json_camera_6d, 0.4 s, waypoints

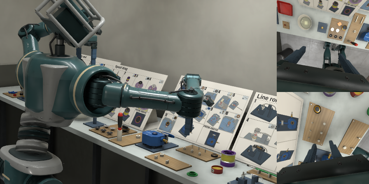R 207 160 1823, -5 98 21, -29 18 -94, 42. L -246 -148 2056, -5 98 20, 64 19 -74, 110. Base. Camera 1416, 5 -98 -20
{"right": {"position": [0.207, 0.160, 1.823], "rotation": [0.955, 0.111, -0.274, -0.290, 0.182, -0.939], "gripper": 0.042}, "left": {"position": [-0.246, -0.148, 2.056], "rotation": [0.763, -0.094, 0.639, 0.644, 0.186, -0.742], "gripper": 0.110}, "base": [0.000, 0.000, 0.000]}

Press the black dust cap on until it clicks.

{"right": {"position": [0.313, 0.220, 1.796], "rotation": [0.982, 0.003, 0.187, 0.182, 0.209, -0.961], "gripper": 0.042}, "left": {"position": [-0.246, -0.148, 2.056], "rotation": [0.763, -0.093, 0.639, 0.644, 0.187, -0.742], "gripper": 0.110}, "base": [0.000, 0.000, 0.000]}
